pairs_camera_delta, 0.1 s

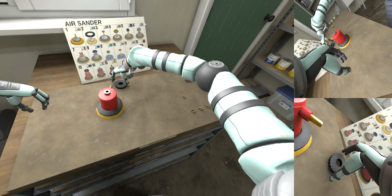R -140 -83 647, -8 66 74, -91 -36 22, 80, tips 12 -7 104, 20 85 106, 5 86 105. L -369 32 409, -8 67 74, -86 33 -39, 24, tips 13 -21 105, 20 -58 105, 6 -57 105. Base. Head -21 36. Camera 476, 8 -67 -74

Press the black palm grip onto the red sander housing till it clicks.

R: position x=-1 y=+7 z=+7 grip=+1 thumb thumb_x=+0 thumb_y=+0 thumb_z=+1 index index_x=+0 index_y=+0 index_z=+0 middle middle_x=+0 middle_y=+0 middle_z=+0 | L: position x=+0 y=+0 z=+0 grip=-1 thumb thumb_x=+0 thumb_y=+0 thumb_z=+0 index index_x=+0 index_y=+1 index_z=+0 middle middle_x=+0 middle_y=+0 middle_z=+0 | base forward=+0 left=+0 turn_left=+0.0
